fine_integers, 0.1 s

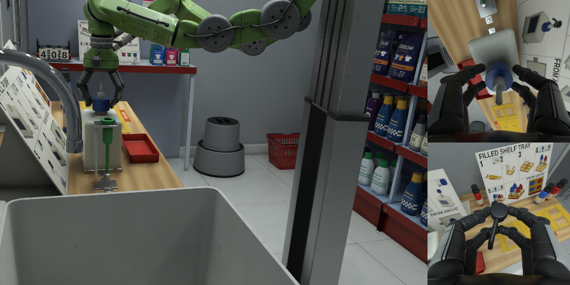R 621 -219 311, 76 -13 -63, -17 -98 0, 23, tips 19 -19 146, 18 21 146, -18 5 141, -18 -5 141. L 628 92 188, 0 0 -100, 99 -12 0, 46, tips 18 31 147, 18 -31 147, -18 -31 147, -18 31 146. Base. Camera 538 1360 490, -18 -94 -31, -98 16 8
62075,-21898,31091,27596,-2405,13148,2322,1862,-1858,14624,1842,2064,14622,-1842,468,14078,-1842,-465,14080,62842,9186,18827,23561,20780,-3,4632,1799,3120,14651,1842,-3113,14675,-1842,-3124,14685,-1842,3147,14611,0,0,0

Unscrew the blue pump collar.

62075,-21884,31092,27600,-2407,13143,833,1854,1758,12556,1942,-2886,11222,-1842,-2585,11935,-1842,2589,11935,62887,9175,18792,27955,14328,-8,4617,1795,3122,14647,1842,-3103,14681,-1842,-3115,14691,-1842,3155,14605,-1,-8,-1
